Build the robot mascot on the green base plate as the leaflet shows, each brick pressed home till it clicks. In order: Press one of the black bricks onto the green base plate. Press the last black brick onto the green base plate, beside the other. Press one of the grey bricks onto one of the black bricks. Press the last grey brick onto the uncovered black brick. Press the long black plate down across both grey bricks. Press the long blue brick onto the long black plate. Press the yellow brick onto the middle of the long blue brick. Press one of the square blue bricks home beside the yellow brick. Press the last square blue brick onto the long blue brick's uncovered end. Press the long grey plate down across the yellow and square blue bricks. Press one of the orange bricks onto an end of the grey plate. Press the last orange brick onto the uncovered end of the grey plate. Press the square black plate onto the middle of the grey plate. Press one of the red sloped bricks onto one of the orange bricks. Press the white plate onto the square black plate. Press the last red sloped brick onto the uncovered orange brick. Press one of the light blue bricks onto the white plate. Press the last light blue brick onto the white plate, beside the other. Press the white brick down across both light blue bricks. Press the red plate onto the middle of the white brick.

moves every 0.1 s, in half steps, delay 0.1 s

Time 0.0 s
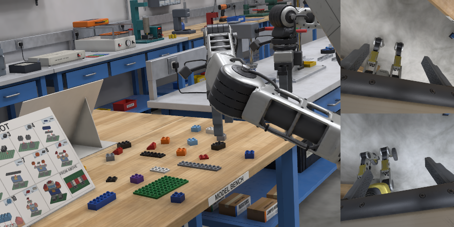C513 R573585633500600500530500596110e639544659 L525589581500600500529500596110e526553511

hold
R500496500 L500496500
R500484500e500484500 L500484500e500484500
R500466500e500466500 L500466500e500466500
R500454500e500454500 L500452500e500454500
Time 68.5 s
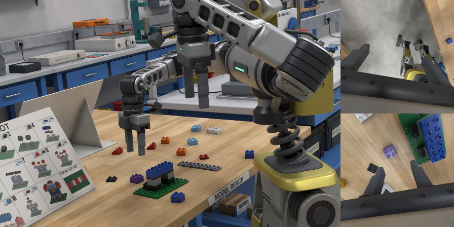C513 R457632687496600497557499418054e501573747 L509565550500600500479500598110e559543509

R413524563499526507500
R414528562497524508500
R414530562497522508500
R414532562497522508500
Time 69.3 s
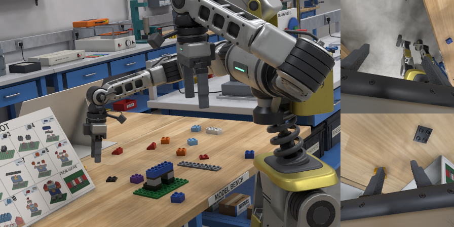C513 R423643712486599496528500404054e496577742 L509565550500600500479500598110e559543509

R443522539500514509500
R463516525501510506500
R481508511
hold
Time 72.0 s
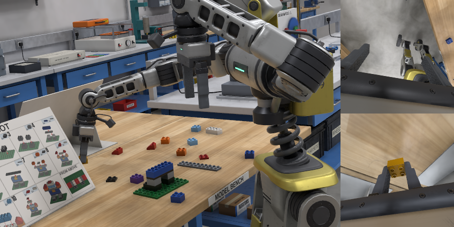C513 R414643717479598496522500402030e493577739 L509565550500600500479500598110e558543509

R567470427499474498500
R566472426499472498500
R567474427499472498500
R567474427497472499500
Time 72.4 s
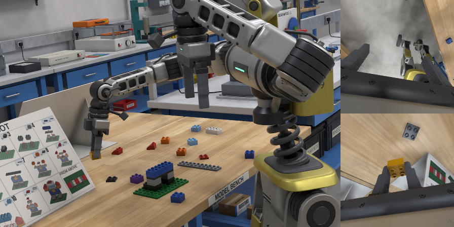C513 R428636702481598492540501408030e498574745 L509565550500600500479500598110e558543509

R567476427499470498500
R564476431499472498500
R559478438500474500500
R542484455500480500500
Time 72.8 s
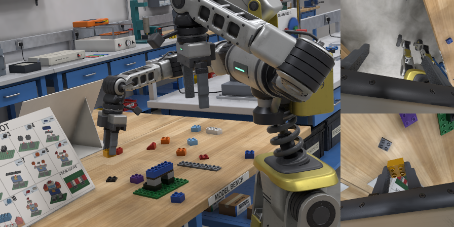C513 R443630685483598488560500420030e500573746 L509565550500600500479500598110e558543509

R526492472499488498500
R511496486499494498500e497494499
Re497492499
hold
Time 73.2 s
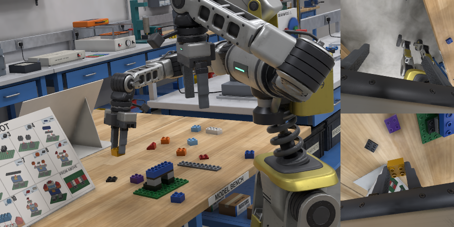C513 R448628680484598486566500425030e499572746 L509565550500600500479500598110e559543509

hold
R500500500 B500500499
B500500490
B500500474
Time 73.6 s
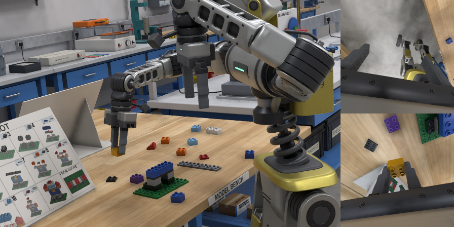C513 R448628680484598487566500425030e499572746 L509565550500600500479500598110e558543509

R501502502 B500500456
R500502504 L497500504 B500500443
B500500437
R501500502 B500500437
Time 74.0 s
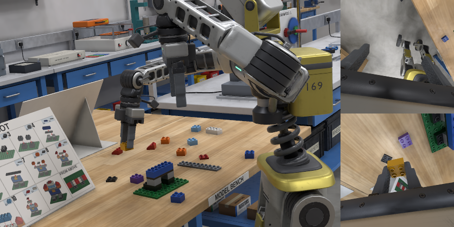C513 R457629699482598489553500415030e518572756 L495565561500600500495500600110e537543513

B500500444
B500500457
B500500474
R499500499 L500500497
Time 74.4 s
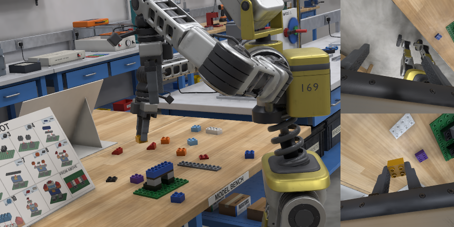C513 R466629713481598491542500409030e532572761 L486565572500600500508500600110e523543517

R497500497 L502500496
hold
hold
hold
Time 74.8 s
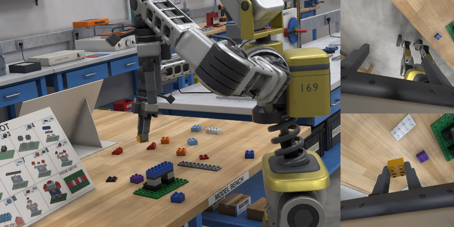C513 R466629714481598492541500409030e534572762 L486565571500600500509500600110e522543518

R505500487500496500500
R510498469500492500500
R518498443500484500500
R525498422500476500500
R530500406500472500500
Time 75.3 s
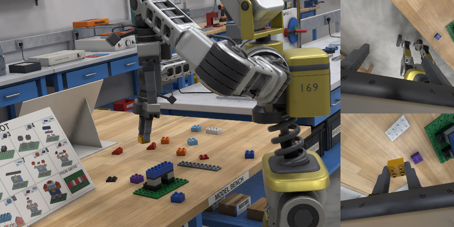C513 R469628705482598490549500413030e530574760 L486565572500600500509500600110e522543518

R530502401500470500500
R532506399499468499500
R533510401499468499500
R533516406500472500500e448514459
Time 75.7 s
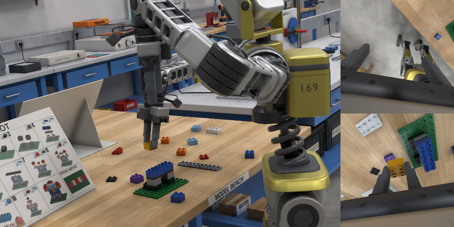C513 R475629684485598486567500426030e519577752 L486565572500600500509500600110e522543518

R527522417499476501500
R516524447499484501500
R508524479499492499500
R502516496
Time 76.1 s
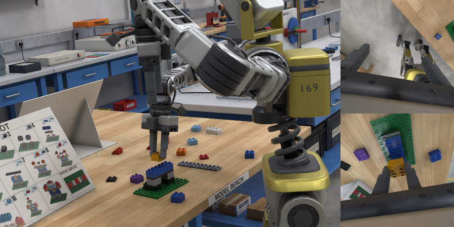C513 R480634670487598484578500437030e513581746 L486565571500600500509500600110e521543518

R500508500
R500504500
hold
hold
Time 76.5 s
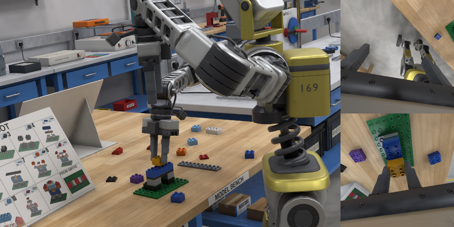C513 R480636669487598483578500437030e513581746 L486565572500600500509500600110e521543518

hold
R500504500
R500508500
R500508500501498501500
R500508500
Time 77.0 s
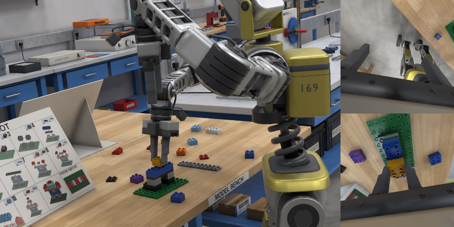C513 R480637670487598484578500437030e513582746 L486565572500600500509500600110e521543518

R500512500500500500500
R500518500
R500520500
hold
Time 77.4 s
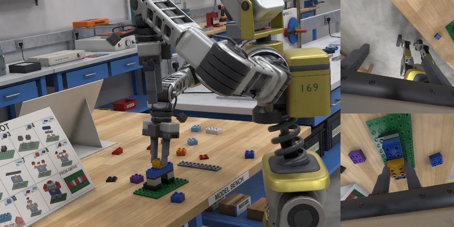C513 R480638670486598484578500438030e513582746 L486565572500600500509500600110e522543518

hold
R500508500
R500502500501500499524
hold
R500498500
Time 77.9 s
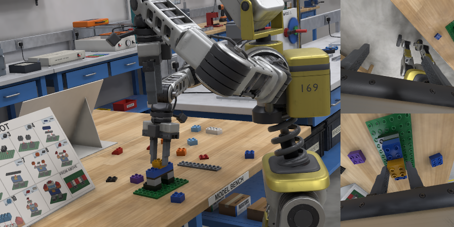C513 R480638670487598484578500438051e513582746 L486565571500600500509500600110e522543518

hold
R500496500
R500484500
R500468497
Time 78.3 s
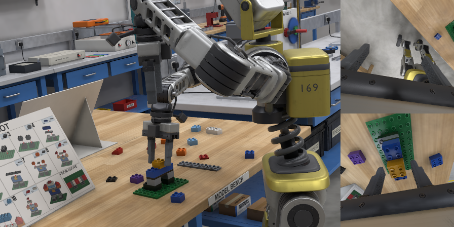C513 R480638670487598484578500438054e513582746 L486565572500600500509500600110e521543518

R506450486501498499500
R514444465504494496500
R525468436509488495500
R531504413512484492500
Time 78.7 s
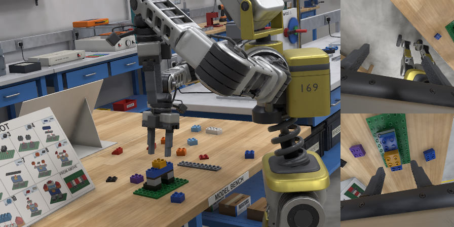C513 R482628666489598485579500439054e509579743 L486565572500600500509500600110e521543518

R533542415513484491500
R532566426513484491500
R532578440512484492500
R529578451512486495500
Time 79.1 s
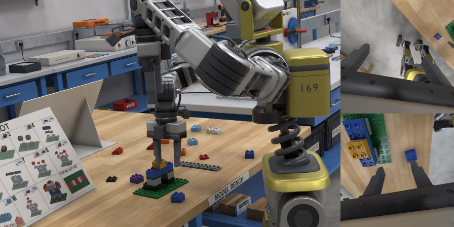C513 R489637647497600495587500450054e497585720 L486565572500600500509500600110e521543518

R520560465509490497500
R512538478504494499500
R506518489
hold
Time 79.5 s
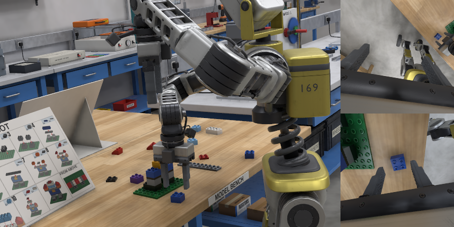C513 R493648641499600500590501456054e496589713 L486565571500600500509500600110e521543518

hold
hold
R499514501500500500493
R499528501500500500492
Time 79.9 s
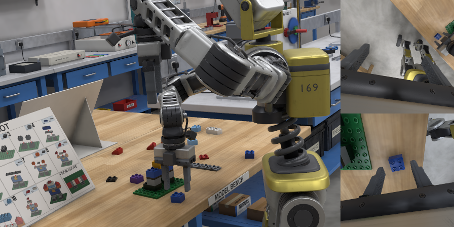C513 R493649641499600500590501456052e496590713 L486565572500600500509500600110e521543518

R501534501
R500528500
R500518500
hold
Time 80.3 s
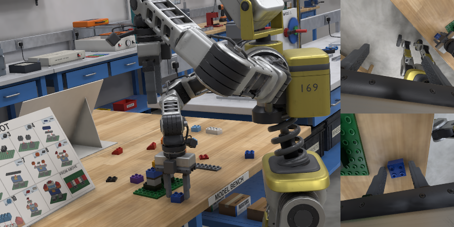C513 R493655641500600500590500456046e497592712 L486565572500600500509500600110e521543518

hold
R500500500500500500460
R500500500500500500460
R500500500500500500460
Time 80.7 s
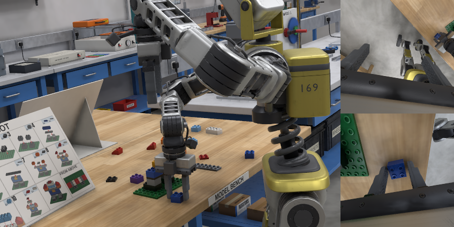C513 R493656641500600500590500456031e497593712 L486565572500600500509500600110e521543518

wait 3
R500498500
R500486500
R499472501
R496450504
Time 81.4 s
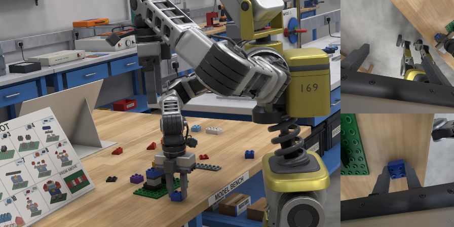C513 R493653641499600500590501456030e496592713 L486565572500600500509500600110e521543518

R493432510501502499500
R476424525500508500500
R463426543499512499500
R453432555500514497500
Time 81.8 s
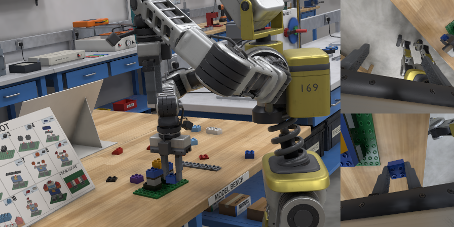C513 R488638646500600500588500452030e495584718 L486565571500600500509500600110e522543518

R447440560501516499500
R444458566500520500500
R448480568500520500500
R466512548501514501500
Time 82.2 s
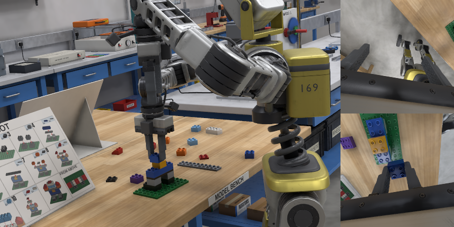C513 R477628660500600500580499440030e498578729 L486565572500600500509500600110e522543518

R484534523501508501500
R494538508
R499528501
R500518500
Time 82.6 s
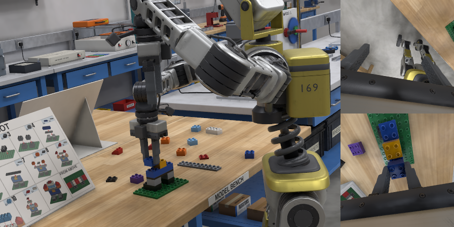C513 R475635663500600500578500438030e500580730 L486565571500600500509500600110e522543518

hold
hold
hold
R503502503
R505502506
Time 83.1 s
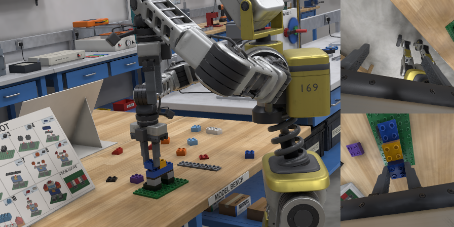C513 R475636663500600500578500438030e500581730 L486565572500600500509500600110e521543518

hold
hold
R500504500
R500506500
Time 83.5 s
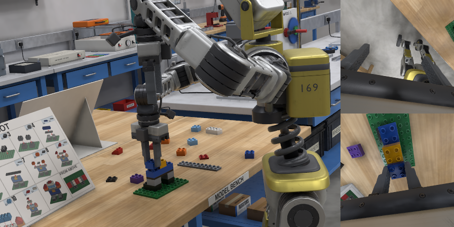C513 R476636664500600500578500438030e501581731 L486565572500600500509500600110e521543518

R500508500
R500508500
R500514500
R500520500
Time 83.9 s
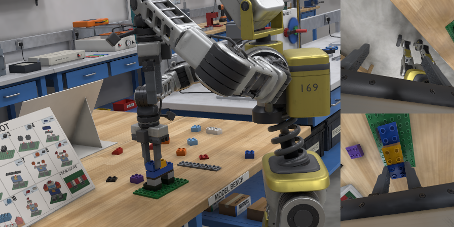C513 R476637664500600500578500438030e501582731 L486565572500600500509500600110e521543518

R500520500
hold
hold
R500508500
R500502500500500500524
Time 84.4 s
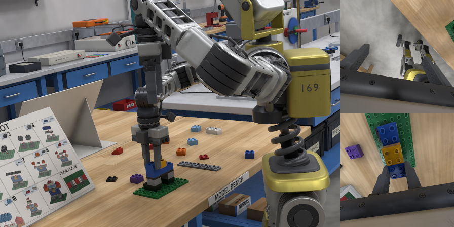C513 R476638664500600500578500438030e501582731 L487565572500600500509500600110e522543518

hold
hold
hold
R500496500
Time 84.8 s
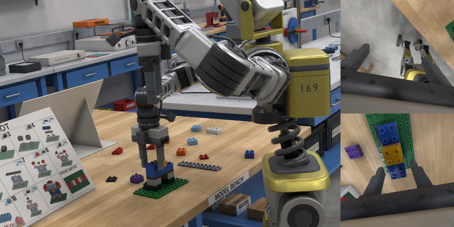C513 R476639664500600500578500438054e501582731 L486565571500600500509500600110e521543518

R500482500
R503466503
R512454519497498503500
R527450541491496505500e531470553
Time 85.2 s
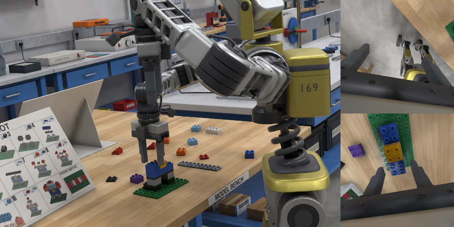C513 R476634664499600500578500438054e501580731 L486565571500600500509500600110e521543518

R540464566488492508500
R551486584484486509500
R553500595483482511500
R550502598483480511500
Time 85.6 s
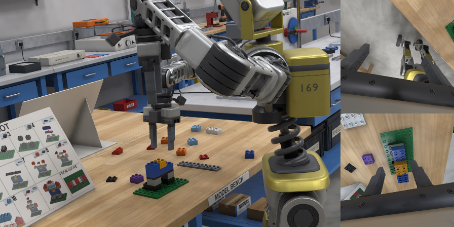C513 R485628679493599490583500444054e513576748 L486565572500600500509500600110e522543518

R548502598483480511500
R548504598483478508500
R553506598484476507500
R560508594484478507500
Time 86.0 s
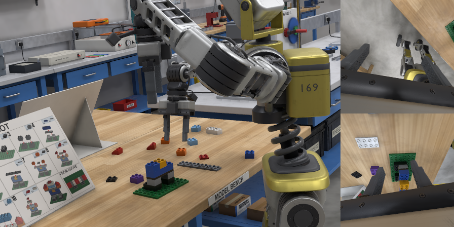C513 R496628700489596475591500458054e546570766 L486565572500600500509500600110e522543518

R569510586486480505500
R578516578487480504500
R587524567490482504500e608450475
R594528557491486503500e599458468
